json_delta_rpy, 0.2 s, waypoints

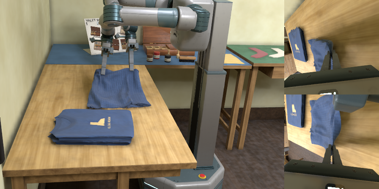R 379 34 124, 1 50 -87, -1 -87 -50, 6. L 545 44 103, 13 51 -85, -1 -85 -52, 7. Base. Camera 638 1882 710, -16 -91 -37, -99 16 5

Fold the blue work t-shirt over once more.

{"right": {"position": {"x": -1.3, "y": -27.7, "z": -24.7}, "rotation": {"roll": 1.0, "pitch": 0.3, "yaw": 0.0}, "grip": 0.04}, "left": {"position": {"x": -0.9, "y": -26.5, "z": -25.1}, "rotation": {"roll": 1.6, "pitch": 0.0, "yaw": 0.0}, "grip": 0.05}}
